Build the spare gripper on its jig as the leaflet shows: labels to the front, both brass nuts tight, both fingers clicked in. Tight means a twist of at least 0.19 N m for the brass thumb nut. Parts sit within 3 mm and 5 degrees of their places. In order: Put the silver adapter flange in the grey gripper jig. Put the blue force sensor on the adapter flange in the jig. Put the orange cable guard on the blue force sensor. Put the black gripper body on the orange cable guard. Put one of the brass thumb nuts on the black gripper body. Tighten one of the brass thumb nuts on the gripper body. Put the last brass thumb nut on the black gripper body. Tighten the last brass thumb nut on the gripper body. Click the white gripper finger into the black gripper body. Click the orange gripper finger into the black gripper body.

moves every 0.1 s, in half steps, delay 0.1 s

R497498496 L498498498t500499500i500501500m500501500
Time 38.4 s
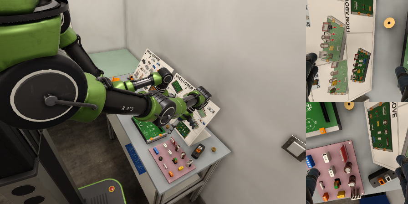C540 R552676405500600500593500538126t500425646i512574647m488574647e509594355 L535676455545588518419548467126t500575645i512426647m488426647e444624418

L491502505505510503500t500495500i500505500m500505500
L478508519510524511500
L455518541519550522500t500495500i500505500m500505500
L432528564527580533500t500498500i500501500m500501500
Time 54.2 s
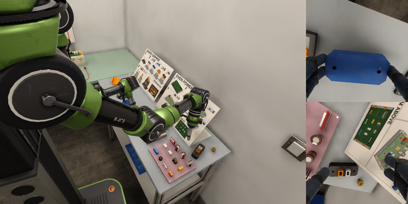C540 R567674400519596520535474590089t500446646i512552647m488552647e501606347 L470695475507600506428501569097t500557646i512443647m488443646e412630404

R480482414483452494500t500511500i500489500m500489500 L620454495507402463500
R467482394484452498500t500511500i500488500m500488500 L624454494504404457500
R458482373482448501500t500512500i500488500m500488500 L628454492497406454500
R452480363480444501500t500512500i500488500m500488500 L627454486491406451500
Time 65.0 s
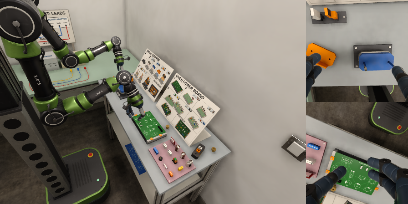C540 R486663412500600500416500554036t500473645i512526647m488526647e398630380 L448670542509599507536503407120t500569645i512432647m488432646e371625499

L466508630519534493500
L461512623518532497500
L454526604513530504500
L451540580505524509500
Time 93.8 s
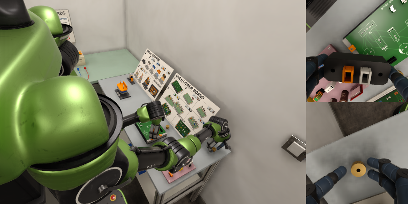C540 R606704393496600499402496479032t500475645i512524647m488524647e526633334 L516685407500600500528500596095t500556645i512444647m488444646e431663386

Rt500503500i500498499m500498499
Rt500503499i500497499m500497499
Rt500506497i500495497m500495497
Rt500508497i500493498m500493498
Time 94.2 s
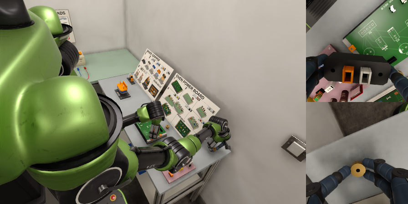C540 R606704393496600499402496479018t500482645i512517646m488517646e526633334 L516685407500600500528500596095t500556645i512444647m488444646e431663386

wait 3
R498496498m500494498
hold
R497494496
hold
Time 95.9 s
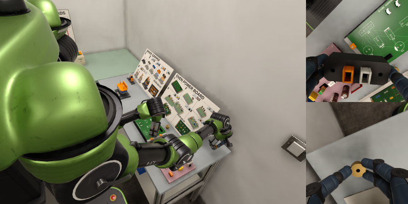C540 R606696392496600499402496479015t500483644i512515646m488515646e525628334 L516678407500600500528500596095t500556645i512444647m488444646e431658386

R498438498e503438504 L498438500e506442501
R498440498e505438503 L500438500e506442501
R498440498e505438503 L500440498e506442501
R498438498e505438503 L498438498e506442499
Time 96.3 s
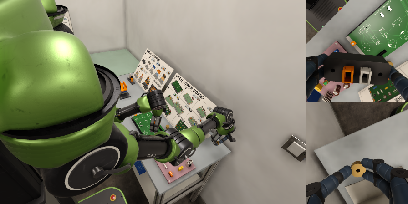C540 R606686392496600499402496479015t500483644i512515646m488515646e525619334 L516668407500600500528500596095t500556645i512444647m488444646e432648387

R498442498e505438503 L498442498e504442499
R498444498e505438503 L498442498e504444499
R498444498e505440503 L498442498e504444499
R498442498e505440503 L498444498e504444499
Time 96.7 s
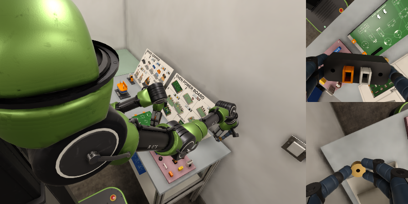C540 R606677392496600499402496479015t500483644i512515646m488515646e525610334 L516659407500600500528500596095t500556645i512444647m488444646e432639386

R498442498e503440504 L498442498e504444499
R498442498e505440503 L498444498e504444499
R496450499e505438503 L498450498e502444500
R496462499e505444505 L498462500e500452500
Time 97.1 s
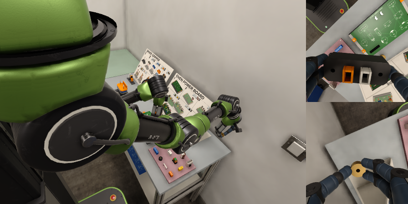C540 R606668392496600499402496479015t500483644i512515646m488515646e525601334 L516650407500600500528500596095t500556645i512444647m488444646e432630386

hold
hold
L498494498
hold
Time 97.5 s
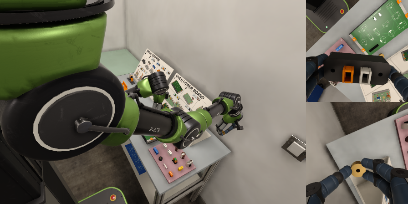C540 R606665392496600499402496479015t500483644i512515646m488515646e525595334 L516647407500600500528500596095t500556645i512444647m488444646e431624386

hold
hold
R488496484 L506504499501486494500
R477496465500502498500 L518514497502470488500
R458498433500506498500 L538532495501444478500
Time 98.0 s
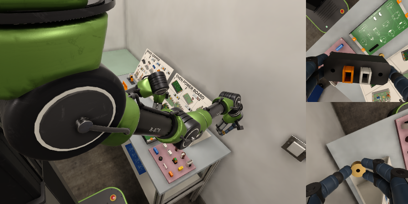C540 R606665392496600499402496479015t500483644i512515646m488515646e525595334 L516647407501600500526500597095t500556645i512444647m488444646e431624386

R442498407500508498500 L553546492498422470500
R429498387500508498500 L563556491493404463500
R424498378500508498500 L569558490488398459500
R421498374500508498500 L571554490482396458500
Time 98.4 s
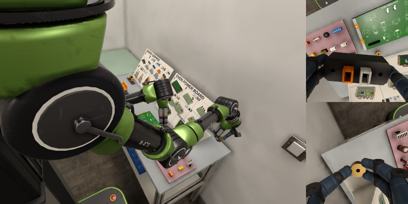C540 R599665380497600499402497482015t500483644i512515646m488515646e514608323 L524654406515599502489500599095t500556645i512444647m488444646e435624386

R419498374500510498500 L571546490476396459500
R419498374500510500500 L569534490470396458500
R420498376500510500500 L565526489464396461500
R422498376500508500500 L554516484456398464500
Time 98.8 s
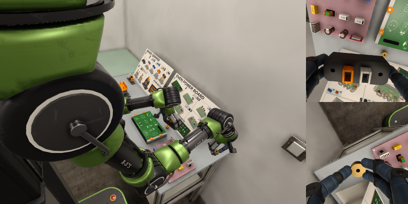C540 R586665359499600500401499487015t500483644i512515646m488515646e499619308 L537663405536593505438520576095t500556645i512444647m488444646e442622386

R420498376500508498500 L544510482451398471500
R422498376498508498500 L531504479446400477500
R425498381498510498500 L521500477443400482500
R438498402 L505498475440400488500t500483501i500513501
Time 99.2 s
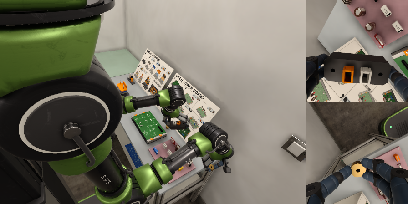C540 R574665339499600501400500492015t500483644i512515646m488515646e482624296 L546665402549587507415547523095t500556645i512444647m488445647e448620388

R451500428500506500500 L488500473439402497500
R470500458 L466502473441402508500
L445504471444402520500
L427508472448402530500
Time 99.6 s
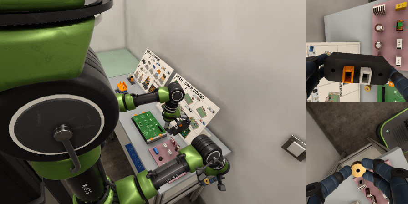C540 R566665325500600500400500496015t500483644i512515646m488515646e471625289 L546666398549587506422547460094t500556646i512444647m488445647e447620390

L417508471454400535500
L411512472461400540500
L409510473467398541500
L409512475474396542500
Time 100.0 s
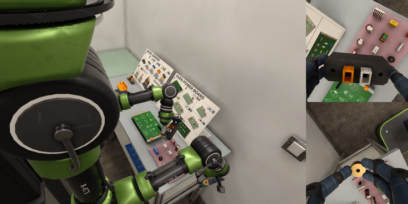C540 R565665325500600500400500496015t500483644i512515646m488515646e470625289 L533668393530595504453518414094t500556646i512444647m488445647e440622390

L414512478481398539500t500482501m500515501
L429510482489416534500
L447508485493436525500
L468502490496462515500t500482500
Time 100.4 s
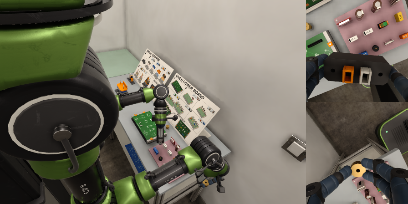C540 R565665325500600500400500496015t500483644i512515646m488515646e470625289 L519670389506600502504502400094t500556646i512444647m488444647e431624389

Li500514500
hold
Li500514501
hold
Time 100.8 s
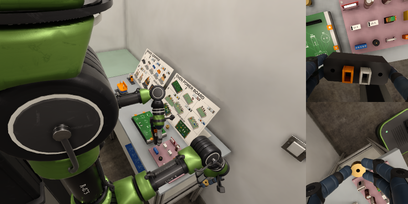C540 R565665325500600500400500496015t500483644i512515646m488515646e470625289 L516671388500600501521501402094t500556645i512444647m488444647e428625388

hold
Lt500484501i500513501m500515501
Rt500505499i500494498m500493498
B501504502
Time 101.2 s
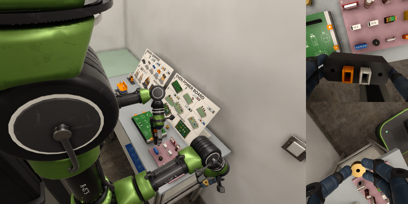C540 R565665325500600500400500496015t500483644i512515646m488515646e470625289 L516671388500600501521501402094t500556645i512444647m488444647e428625388

B503512504
Rt500507498m500494498 B506521508
Lt500482501i500514501 B509529511
R495496511498500498500 B511536514
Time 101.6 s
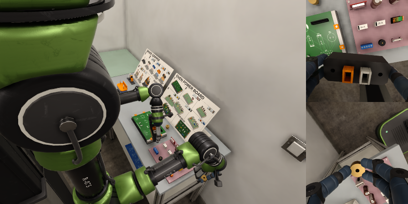C540 R564665332499600501400500494015t500482645i512515646m488514646e470625294 L513671394499600501522501403094t500556646i512444647m488444647e426625392

R497496507 B513544516
B515550519
B516556522
B517560524
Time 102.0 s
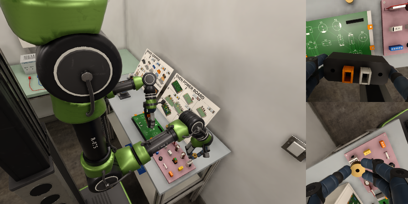C540 R559665360500600500401500489015t500483645i512515646m488514646e467625314 L505671420499600501527501404094t500556646i512444647m488444647e419625411

L496498501500500500500 B518564524
B518566525
B519568526
B519569527
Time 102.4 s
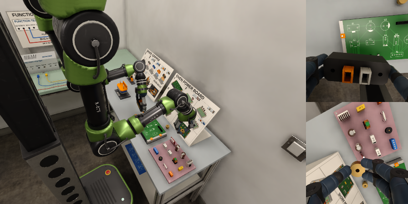C540 R549665397500600500402500482015t500483645i512515646m488514646e461625344 L491671453499600501534501406094t500556646i512444647m488444647e406625437

B519568526
B518566526
B518564525
B517560523
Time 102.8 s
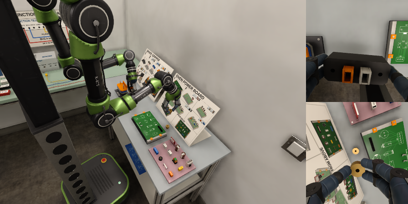C540 R536665436500600500403500474015t500483645i512515646m488514646e452625376 L473671487499600500542501409094t500556646i512444647m488444647e390625464

B516555521
B514549519
B512542516
B510535513
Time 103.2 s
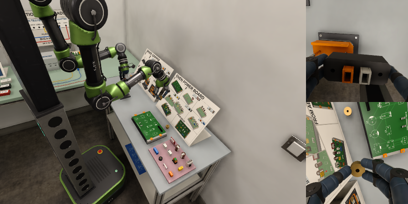C540 R523665465500600499405500468015t500483645i512515646m488514646e442625401 L457671512499600500547500412094t500556646i512444647m488444647e375625485

B508527511
B506519508
B504510504
hold
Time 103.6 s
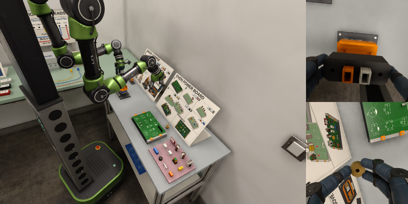C540 R516665479500600500406500466015t500483645i512515646m488514646e437625414 L449671524499600500550500413094t500556646i512444647m488444647e367625496

hold
hold
hold
hold
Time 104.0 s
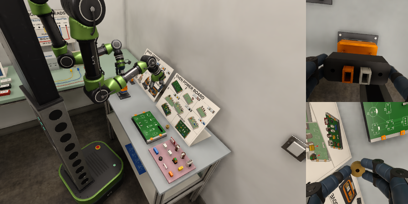C540 R517665478500600500406500466015t500483645i512515646m488514646e437625415 L450671523499600501550501413094t500556646i512444647m488444647e366625497

hold
hold
hold
hold
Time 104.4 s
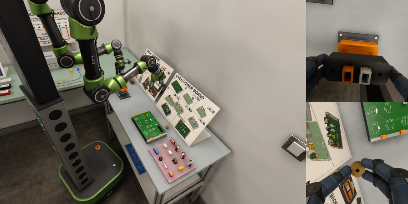C540 R516665479500600500406500466015t500483645i512515646m488514646e437625415 L450671524499600500550501413094t500556646i512444647m488444647e366625497

L500504498
L500514498
L502520500
L502520500500502502500
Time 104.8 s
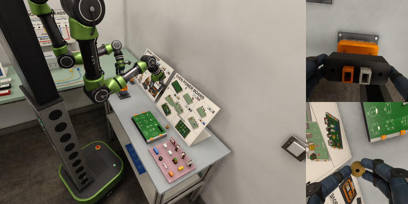C540 R517665478500600500406500466015t500483645i512515646m488514646e437625415 L450673524499600500550501413094t500556646i512444647m488444647e366625497

L502514500
hold
hold
hold
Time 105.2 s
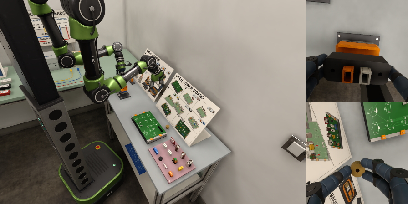C540 R517665479500600500406500466015t500483645i512515646m488514646e437625415 L450675524498600501549501413094t500556646i512444647m488444647e367624497

hold
L498500500
L496502501
L496506501
L498508498
